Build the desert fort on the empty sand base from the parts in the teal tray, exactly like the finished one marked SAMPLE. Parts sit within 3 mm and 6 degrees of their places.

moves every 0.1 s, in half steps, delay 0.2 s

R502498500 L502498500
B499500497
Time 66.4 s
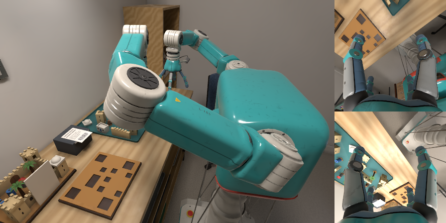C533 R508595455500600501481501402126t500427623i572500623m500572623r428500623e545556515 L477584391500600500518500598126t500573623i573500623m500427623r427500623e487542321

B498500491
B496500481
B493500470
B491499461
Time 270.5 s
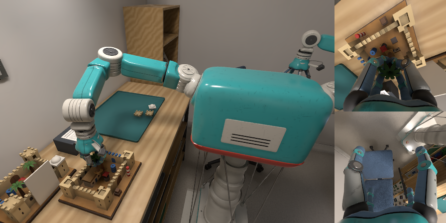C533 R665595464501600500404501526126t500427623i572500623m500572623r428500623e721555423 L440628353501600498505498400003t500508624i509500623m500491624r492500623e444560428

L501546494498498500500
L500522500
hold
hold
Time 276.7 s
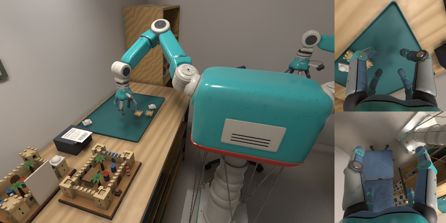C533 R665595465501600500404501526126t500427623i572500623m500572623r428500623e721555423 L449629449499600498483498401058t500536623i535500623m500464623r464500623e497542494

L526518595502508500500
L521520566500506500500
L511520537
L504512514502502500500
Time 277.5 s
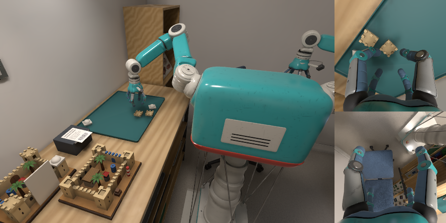C533 R665595465501600500404501526126t500427623i572500623m500572623r428500623e721555423 L456636478499600499475499403058t500536623i535500623m500464623r464500623e517547500

hold
hold
hold
hold
L498510496500498500500
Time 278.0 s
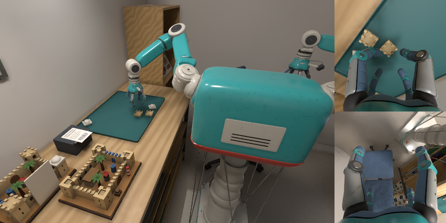C533 R665595465501600500404501526126t500427623i572500623m500572623r428500623e721555423 L456636478499600499475499403058t500536623i535500623m500464623r464500623e516547500

L498524496
L500542498
L500554500
L500562500e473534508
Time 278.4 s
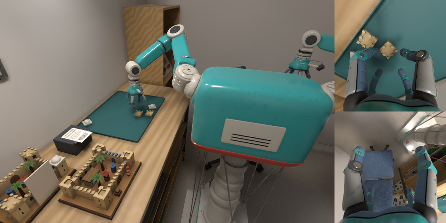C533 R665595464501600500404501526126t500427623i572500623m500572623r428500623e721555423 L456639477499600499476499403058t500536623i535500623m500464623r464500623e515549501

L500560498
L500546498
L500528498t500496500i496500500m500504500r504500500
L500516498i495500500m500505500r505500500
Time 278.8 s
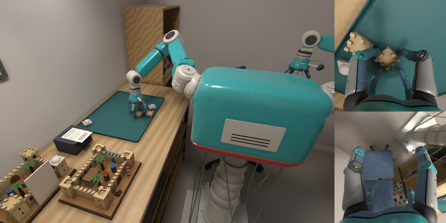C533 R665595464501600500404501526126t500427623i572500623m500572623r428500623e721556423 L456653477499600499476499403058t500536623i535500623m500464623r464500623e510556503

L500508500t500496500m500505500
Lt500496500i495500500m500505500r505500500
Lt500496500i495500500m500505500r505500500
L500498498t500496500i495500500m500505500r505500500
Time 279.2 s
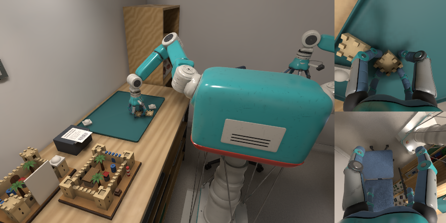C533 R665595465501600500404501526126t500427623i572500623m500572623r428500623e721556423 L456656477499600499476499403050t500532623i531500623m500469623r469500623e509559503

Lt500496500i495500500m500505500r505500500
Lt500496500i500500501m500505500r501500500
Lt500499500i498500499m500503499r502500499
Lt500496498i492500497m500508497r508500497
Lt500493497i487500495m500513495r513500495
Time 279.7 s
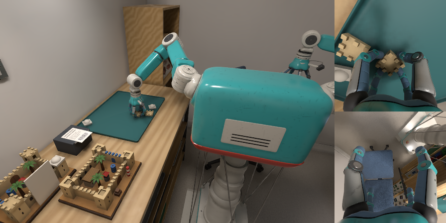C533 R665595464501600500404501526126t500427623i572500623m500572623r428500623e721556423 L456656477499600499476499403041t500527623i528500624m500473624r472500623e509559503

L500494498t500491497i486500495m500514495r514500495
L500476498
L497456492m500513495
L490436467
L480424436
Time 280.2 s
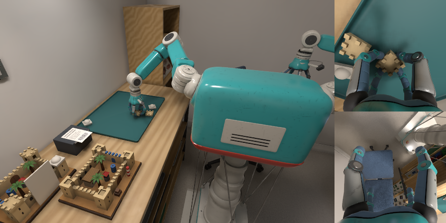C533 R665595465501600500404501526126t500427623i572500623m500572623r428500623e721556423 L456653477499600499476499403039t500527623i526500623m500474623r474500623e509558503

L470430407
L464444390498502500500e430470473
L460458380e411480465
L460468376500502498500e400492461
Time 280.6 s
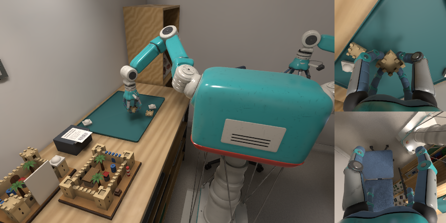C533 R665595464501600500404501526126t500427623i572500623m500572623r428500623e721556423 L451639462499600499476499403039t500527623i526500623m500474623r474500623e505550500

L460476374500502500500
L460480374
L459484372498502500500
L459488372
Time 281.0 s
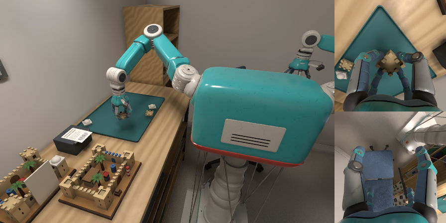C533 R665595464501600500404501526126t500427623i572500623m500572623r428500623e721556423 L443633436499600499475499403039t500527623i526500623m500474623r474500623e485547491

L459494372500502500500
L460498374
L463502382
L468506395498502500500
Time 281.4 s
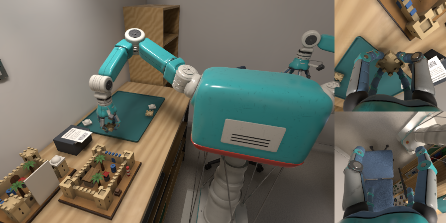C533 R665595464501600500404501526126t500427623i572500623m500572623r428500623e721556423 L435631408500600499473499404039t500527623i526500623m500474623r474500623e463550474

L476512424
L484514454
L493510479
hold
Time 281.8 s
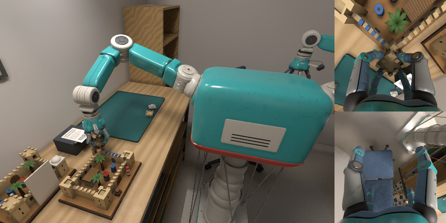C533 R665595464501600500404501526126t500427623i572500623m500572623r428500623e721556423 L430633388500600498472498404039t500527623i526500623m500474623r474500623e451554455

L500498500500500502500
hold
hold
hold
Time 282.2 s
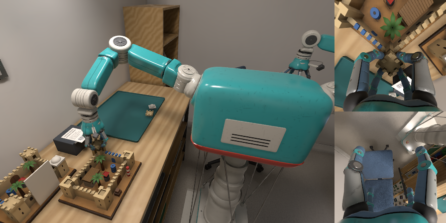C533 R665595464501600500404501526126t500427623i572500623m500572623r428500623e721556423 L429634387500600498472498404039t500527623i526500623m500474623r474500623e450554452

hold
L500498502
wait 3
L500504500500500498500
L500508500498500498500
L502514500
